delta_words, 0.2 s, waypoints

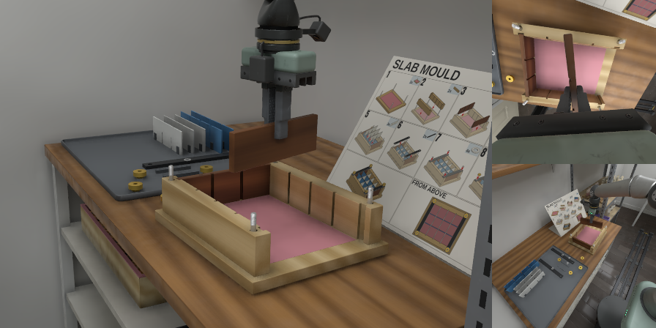R 49 215 906, 0 100 0, 70 0 -71, 11. Base. Camera 400, 0 29 96, 100 -2 0

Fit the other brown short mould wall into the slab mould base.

R right 27 down 4 near 45 cw 6 close 11
